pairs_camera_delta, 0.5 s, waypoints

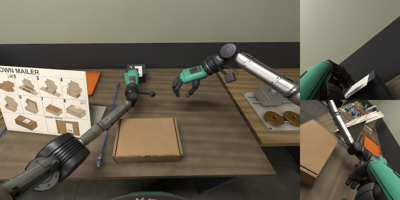R 145 -25 558, -8 67 74, -99 -11 -2, 26, tips 15 26 124, 21 67 125, 4 68 125, -13 68 121, -27 70 109. L -85 -144 767, -5 -20 98, 3 98 21, 28, tips 15 -25 124, 21 -68 125, 4 -69 125, -13 -69 122, -28 -71 110. Base. Head 0 46. Camera 550, 0 -67 -74

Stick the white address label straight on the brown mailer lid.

R: position x=+0 y=+1 z=+0 grip=+1 thumb thumb_x=+0 thumb_y=+0 thumb_z=+0 index index_x=+0 index_y=+0 index_z=+0 middle middle_x=+0 middle_y=-1 middle_z=+0 ring ring_x=+0 ring_y=+1 ring_z=+0 little little_x=+0 little_y=+0 little_z=+0 | L: position x=-1 y=-2 z=+3 rotation rx=+0.2 ry=+0.1 rz=+0.0 grip=+1 thumb thumb_x=+0 thumb_y=+1 thumb_z=+1 middle middle_x=+0 middle_y=+1 middle_z=+1 little little_x=+0 little_y=+0 little_z=+0 | base forward=+0 left=+0 turn_left=+0.0
